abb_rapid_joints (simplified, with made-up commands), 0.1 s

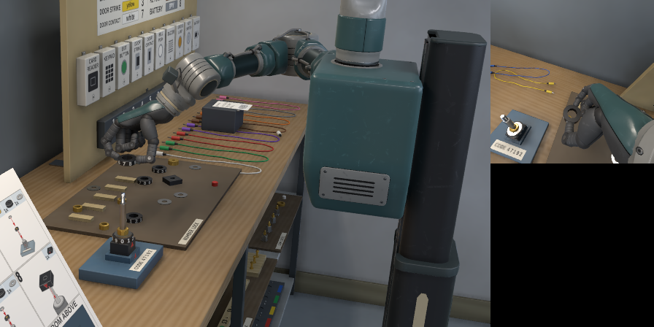R joints 91 69 -95 132 55 -54 86, 477 -112 157, 4 42 -91, 100 -5 2, 20, tips 16 22 107, 17 70 108, 7 45 63, -10 43 56, -22 42 51. Torso joints 646. Base. Camera 16 1088 605, 17 -93 -32, -98 -20 6
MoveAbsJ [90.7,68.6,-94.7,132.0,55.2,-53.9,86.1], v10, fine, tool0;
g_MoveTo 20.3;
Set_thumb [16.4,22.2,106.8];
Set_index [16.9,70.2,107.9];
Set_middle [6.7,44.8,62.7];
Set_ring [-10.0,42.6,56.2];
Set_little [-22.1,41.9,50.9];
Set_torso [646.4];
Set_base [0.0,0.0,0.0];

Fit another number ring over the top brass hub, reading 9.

MoveAbsJ [90.3,62.0,-93.2,133.3,55.8,-55.2,86.4], v400, fine, tool0;
g_MoveTo 5.2;
Set_thumb [16.5,24.2,105.8];
Set_index [17.9,66.1,106.8];
Set_middle [6.7,44.8,64.7];
Set_ring [-10.2,42.1,56.9];
Set_little [-21.1,40.8,51.8];
Set_base [-0.1,-0.1,0.0];
